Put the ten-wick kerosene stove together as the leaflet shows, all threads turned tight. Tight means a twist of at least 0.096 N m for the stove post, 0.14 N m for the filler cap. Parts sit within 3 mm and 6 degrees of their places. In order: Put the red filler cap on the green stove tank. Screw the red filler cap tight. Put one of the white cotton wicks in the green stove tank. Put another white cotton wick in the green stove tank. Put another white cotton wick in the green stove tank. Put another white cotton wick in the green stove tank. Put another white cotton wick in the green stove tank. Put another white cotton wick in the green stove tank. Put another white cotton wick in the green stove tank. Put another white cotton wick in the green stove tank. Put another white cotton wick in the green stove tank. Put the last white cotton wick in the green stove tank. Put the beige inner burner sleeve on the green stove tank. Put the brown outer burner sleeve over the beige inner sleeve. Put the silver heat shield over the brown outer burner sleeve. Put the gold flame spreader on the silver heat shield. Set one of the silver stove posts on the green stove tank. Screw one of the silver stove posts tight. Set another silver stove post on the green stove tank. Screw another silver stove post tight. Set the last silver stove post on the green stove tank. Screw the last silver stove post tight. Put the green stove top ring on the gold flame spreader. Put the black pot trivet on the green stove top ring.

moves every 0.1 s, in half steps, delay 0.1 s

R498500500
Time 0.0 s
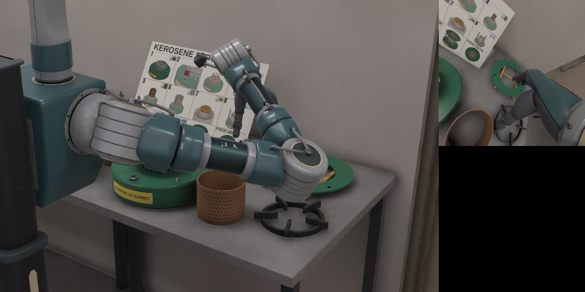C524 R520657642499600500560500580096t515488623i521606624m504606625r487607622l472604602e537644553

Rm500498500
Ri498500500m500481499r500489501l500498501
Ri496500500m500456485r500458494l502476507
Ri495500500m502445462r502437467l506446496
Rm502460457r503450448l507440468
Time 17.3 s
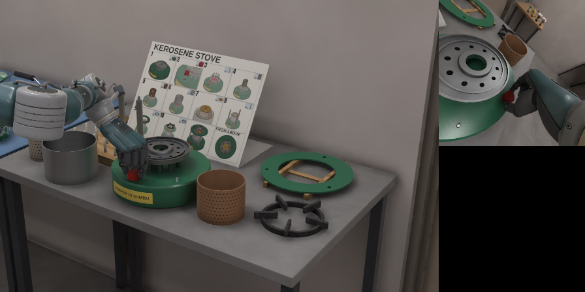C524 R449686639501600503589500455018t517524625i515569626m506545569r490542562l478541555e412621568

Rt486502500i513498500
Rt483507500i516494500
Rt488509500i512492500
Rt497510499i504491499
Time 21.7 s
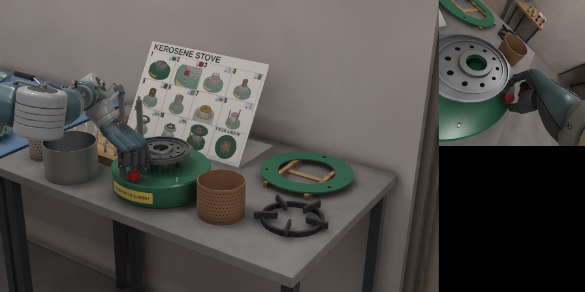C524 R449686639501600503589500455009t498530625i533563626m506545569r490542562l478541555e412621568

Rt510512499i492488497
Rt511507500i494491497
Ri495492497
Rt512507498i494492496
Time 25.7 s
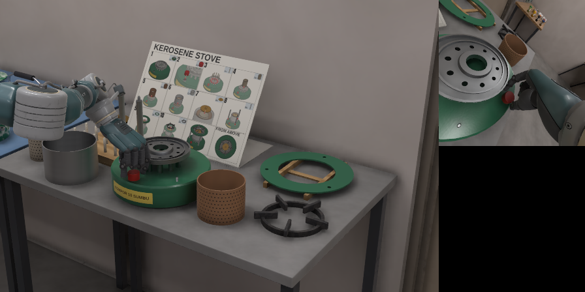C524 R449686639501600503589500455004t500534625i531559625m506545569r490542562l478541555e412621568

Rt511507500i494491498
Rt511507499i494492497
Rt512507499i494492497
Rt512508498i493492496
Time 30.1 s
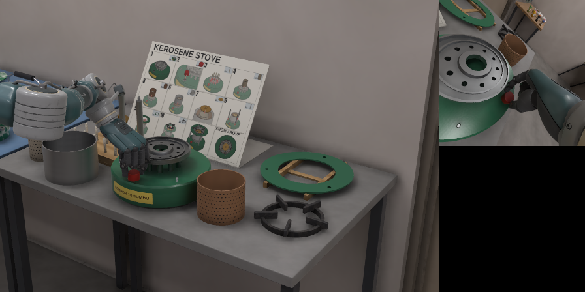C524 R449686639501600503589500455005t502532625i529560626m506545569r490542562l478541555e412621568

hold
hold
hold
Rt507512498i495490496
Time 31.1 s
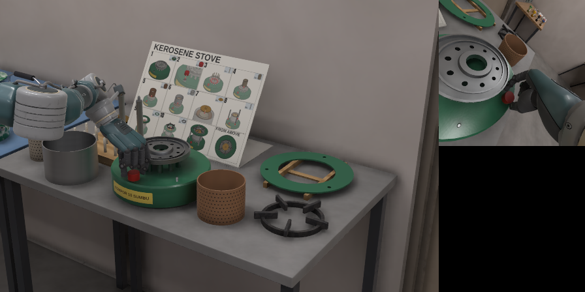C524 R449686639501600503589500455011t500529625i530565626m506545569r490542562l478541555e412621568

Rt514495500i487505500
Rt498501500i501499500
Rt501500500i497500500m500499503r500500502l500499501
Rt504499499i495501499m500498505r500498504l500500502
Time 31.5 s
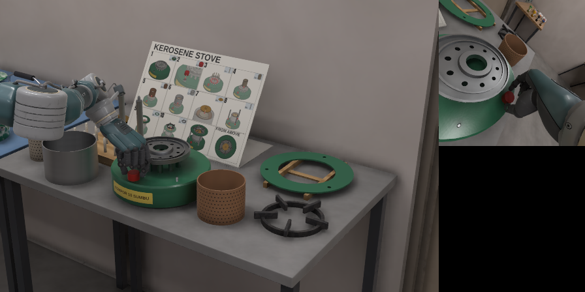C524 R449686639501600503589500455018t509524625i522569626m506545569r490542562l478541555e412621568

Rl501498503
Ri497501500l501499503
R500506500t501499500m500500501
R500510500
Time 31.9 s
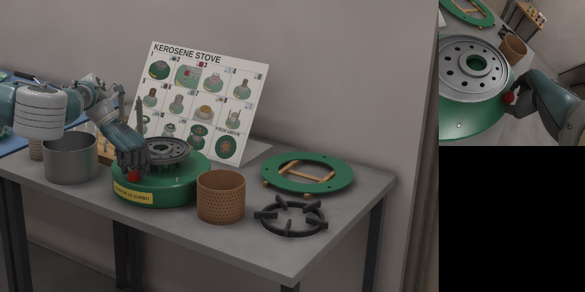C524 R449686639501600503589500455020t515523624i515571625m506543574r490540566l479539559e412621568

hold
hold
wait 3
R496502502
hold
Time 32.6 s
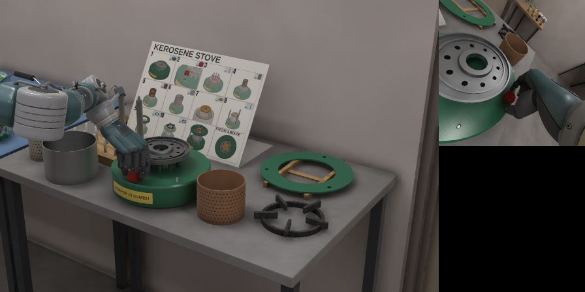C524 R449688639501600503589500455020t515522624i515571626m506543574r490540566l479539559e413621568

hold
hold
Rt500505500i500495500
hold
Rt500505500i500494500
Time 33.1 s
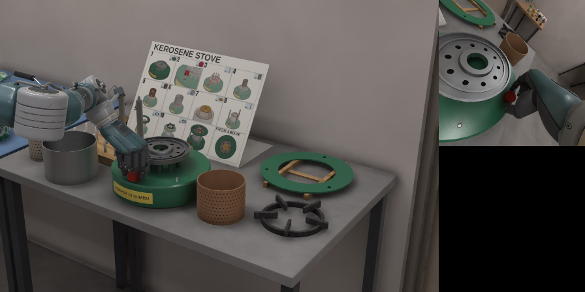C524 R449688639501600503589500455015t515526624i515569626m506543574r490540566l479539559e413621568

Rt500501500i500498500
Rt500504499i500494499m500500499
Rt501509498i501490497m500500497r500500497l500500497
Rt501511497i502488496
Rm500500497r500500497l501500497
Rt500512497i501488497m500500497r500500497l501501498
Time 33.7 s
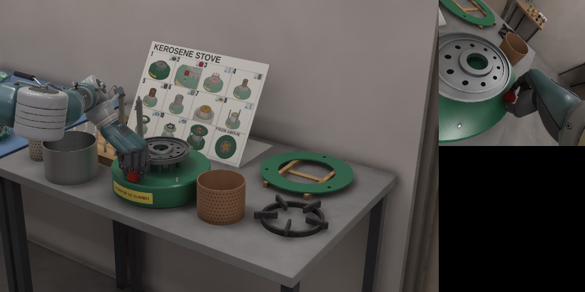C524 R449688639501600503589500455013t515527624i516566625m506543571r490540563l479539556e413621568

Rt501512497m500500497r500500497l501501498
Rm500500497r500500497l500500498
Rm500500497r500500497l500500498
hold
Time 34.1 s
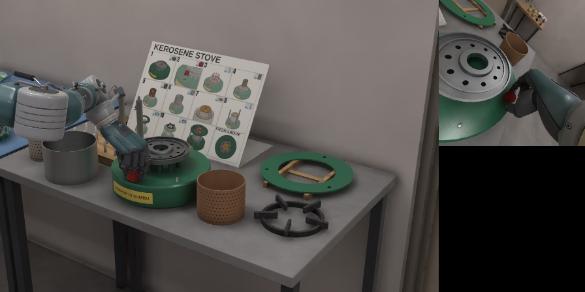C524 R449688639501600503589500455013t515527624i515567625m507543567r490540559l479540553e413622568

Rt500508498i501491498m500500497r500501498l500501498
Rt500505499i501494499m500501498
Rm500501499r499502500l500501500
Rm500501501l500500501
Rm500500502r500501501
hold
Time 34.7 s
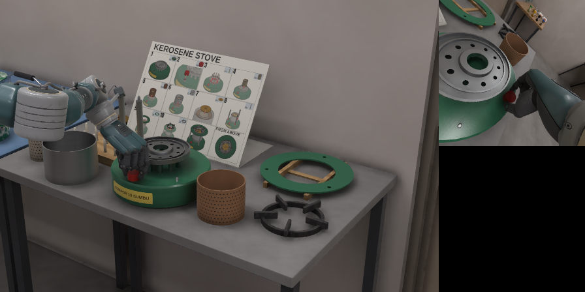C524 R449688639501600503589500455014t515527624i515567626m507544566r490542558l478541553e413622568

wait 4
Rt501507498m500500501r500500501l500500501
Rt500496500i500504500m500500502r500500502l500500502
Rt498495500i501505500m500500503r500499503
Rt493497500i507503500m500500503l500499502
Rt486502500i513498500m500500503r500500502
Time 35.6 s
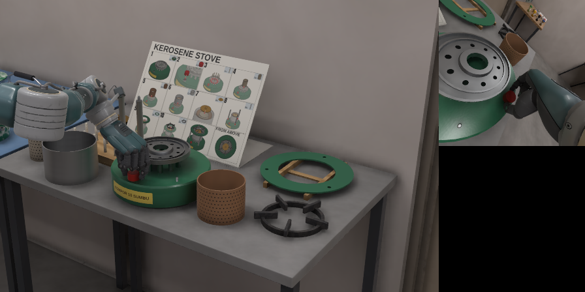C524 R449688639501600503589500455020t512523624i517571626m507544569r490541561l478541555e413622568

Rt484507500i515493500r500500502l501500502
Rt489509500i511492500m500500502
Rt498510500i503491499
Rt506512500i496489498r500500501l500500501
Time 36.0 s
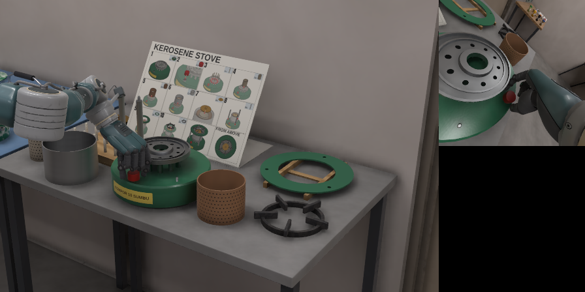C524 R449688639501600503589500455007t497531624i533563626m507544572r490541563l479541557e413621568

Rt510512499i493487497m500500501
Rt511507500i494491498
Ri494492497r500500501
Rt511506499i493493497
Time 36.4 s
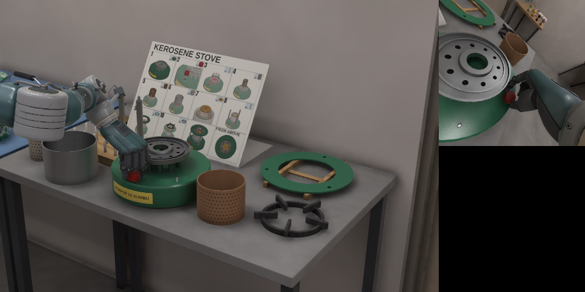C524 R449688639501600503589500455004t501533625i529560626m507544572r490541564l479540558e413621568

Rt512507498i493493496
Rt513508497i493492496
Rt513509497i493491497l500500501
Rt513511497i493490497m500500501
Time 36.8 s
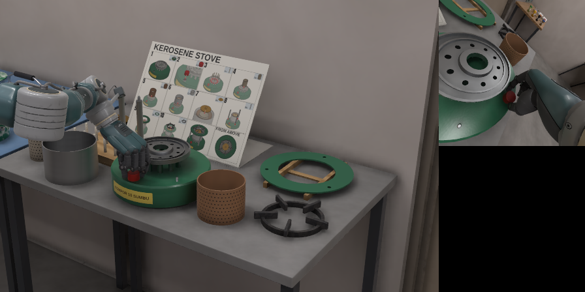C524 R449688639501600503589500455011t507528624i522565626m507544572r490541565l479540558e413621568

Rt511512496i494489497
Rt510513496
Rt504499499i498502500
Rt502496500i499505500
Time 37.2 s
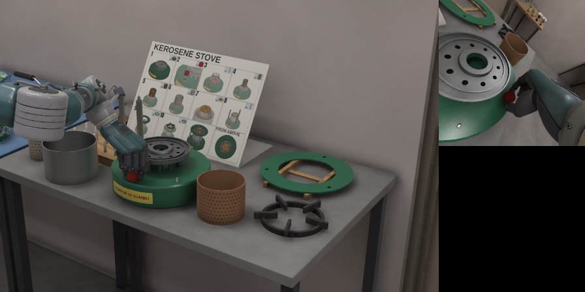C524 R449688639501600502589500455014t516526624i515567626m507544573r490541565l478540559e413621568

Rt501495500i499505500
Rt496497500i503503500
Rt488500500i511500500
Rt482505500i516495500
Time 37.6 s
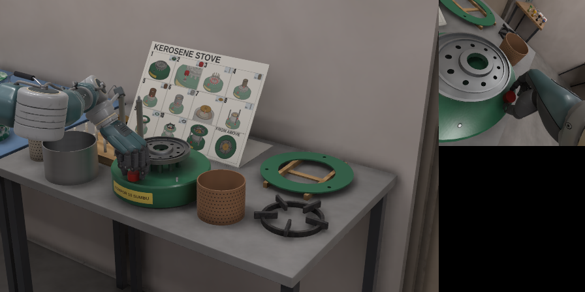C524 R449688639501600503589500455020t512522624i519571626m507544573r490541565l478540559e413622568

Rt484509500i515492500
Rt493510499i507491499
Rt503511499i498489498
Rt509513499i493488497
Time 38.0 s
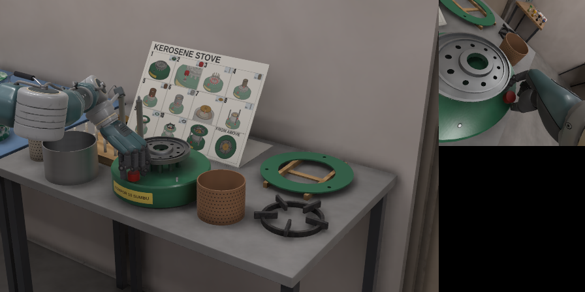C524 R449688639501600503589500455004t498533624i532560625m507544573r490541565l478540559e413622568

Rt511508500i493491498
hold
Rt511507499i495493497
Rt511507499i494492497
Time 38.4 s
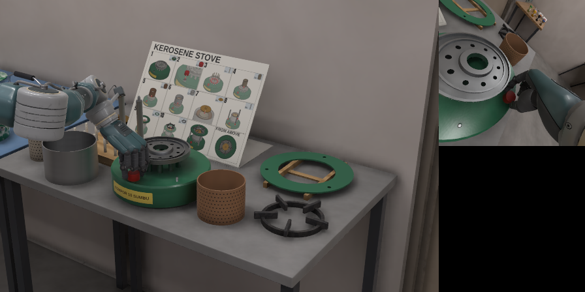C524 R449688639501600503589500455005t501533625i528561626m507544573r490541565l478540559e413621568

Rt512508498i493492497
Rt513508497i492492496
Rt513510496i493491496
Rt512511496i494490496
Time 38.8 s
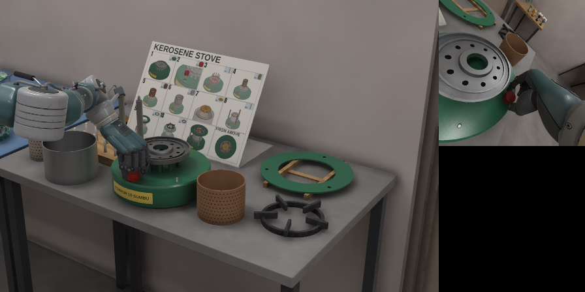C524 R449688639501600503589500455012t509528624i520565626m507544573r490541565l478540559e413621568

Rt510513496i496489497
Rt505500500i497501501
Rt503497500i498504501
R498500500t502495500i499505500
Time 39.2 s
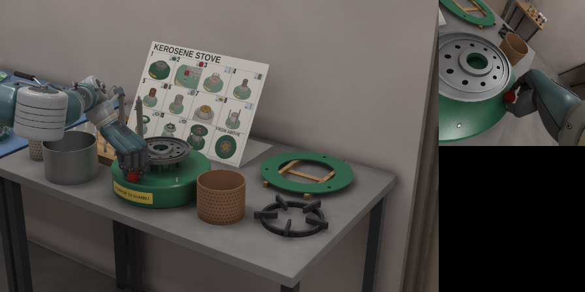C524 R449688639501600503589500455016t516526624i515568626m507544573r490541565l478540559e413621568

Rt499496500i501504499
Rt491499500i508501500
Rt484504500i514497500
Rt482508500i516492500
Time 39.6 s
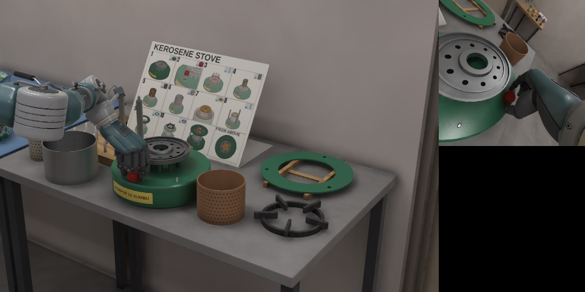C524 R449688639501600503589500455019t508523625i523571626m507544573r490541565l478540559e413621568

Rt489509499i511491499
Rt499510500i502490499
Rt507512499i494489498
Rt510512499i492488497
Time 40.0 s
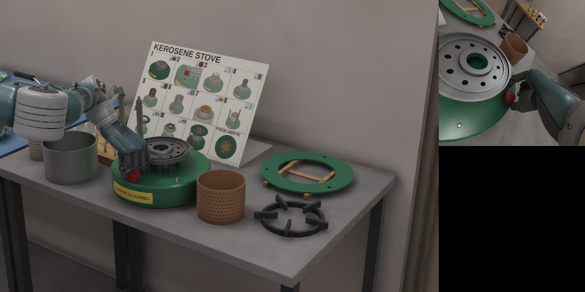C524 R449688639501600503589500455003t499534625i531560625m507544573r490541565l478540559e413621568

Rt510507500i494492498
Rt511506499i495492497
Rt511506499i494492497
Rt512507498i493492496
